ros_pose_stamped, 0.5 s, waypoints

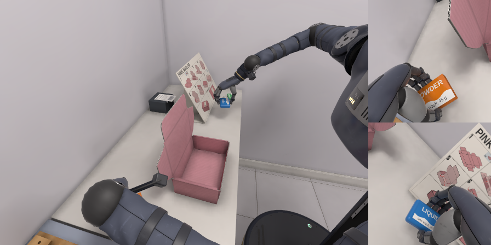R 457 -387 103, 3 0 -100, 98 20 3, 47, tips 16 15 124, 21 77 126, 4 77 125, -13 77 121, -27 73 109. L 660 244 75, 1 -2 -100, -67 74 -2, 51, tips 15 -14 124, 21 -80 125, 4 -80 125, -12 -80 121, -27 -76 109. Base. Camera 413 461 543, 25 -79 -56, -96 -28 -4
right_pose: {position: {x: 0.4568, y: -0.3870, z: 0.1028}, orientation: {x: 0.632, y: 0.775, z: 0.010, w: 0.011}}
right_gripper: {position: 0.0469}
right_thumb: {thumb_x: 0.0155, thumb_y: 0.0153, thumb_z: 0.1242}
right_index: {index_x: 0.0205, index_y: 0.0774, index_z: 0.1257}
right_middle: {middle_x: 0.0036, middle_y: 0.0771, middle_z: 0.1254}
right_ring: {ring_x: -0.0130, ring_y: 0.0769, ring_z: 0.1213}
right_little: {little_x: -0.0270, little_y: 0.0732, little_z: 0.1095}
left_pose: {position: {x: 0.6600, y: 0.2442, z: 0.0749}, orientation: {x: -0.359, y: 0.933, z: -0.011, w: 0.002}}
left_gripper: {position: 0.0510}
left_thumb: {thumb_x: 0.0154, thumb_y: -0.0139, thumb_z: 0.1244}
left_index: {index_x: 0.0210, index_y: -0.0799, index_z: 0.1254}
left_middle: {middle_x: 0.0043, middle_y: -0.0799, middle_z: 0.1252}
left_ring: {ring_x: -0.0125, ring_y: -0.0801, ring_z: 0.1214}
left_little: {little_x: -0.0273, little_y: -0.0759, little_z: 0.1092}
base: {forward: 0.0000, left: 0.0000, turn_left: 0.000}

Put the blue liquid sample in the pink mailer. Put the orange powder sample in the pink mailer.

right_pose: {position: {x: 0.4701, y: -0.2285, z: 0.1094}, orientation: {x: 0.379, y: 0.925, z: 0.015, w: 0.004}}
right_gripper: {position: 0.0320}
right_thumb: {thumb_x: 0.0155, thumb_y: 0.0331, thumb_z: 0.1212}
right_index: {index_x: 0.0207, index_y: 0.0676, index_z: 0.1243}
right_middle: {middle_x: 0.0039, middle_y: 0.0711, middle_z: 0.1242}
right_ring: {ring_x: -0.0127, ring_y: 0.0753, ring_z: 0.1216}
right_little: {little_x: -0.0270, little_y: 0.0735, little_z: 0.1095}
left_pose: {position: {x: 0.6601, y: 0.2444, z: 0.0745}, orientation: {x: -0.359, y: 0.933, z: -0.011, w: 0.002}}
left_gripper: {position: 0.0365}
left_thumb: {thumb_x: 0.0157, thumb_y: -0.0310, thumb_z: 0.1217}
left_index: {index_x: 0.0209, index_y: -0.0700, index_z: 0.1244}
left_middle: {middle_x: 0.0044, middle_y: -0.0736, middle_z: 0.1242}
left_ring: {ring_x: -0.0124, ring_y: -0.0781, ring_z: 0.1211}
left_little: {little_x: -0.0274, little_y: -0.0757, little_z: 0.1092}
base: {forward: 0.0001, left: 0.0000, turn_left: 0.000}
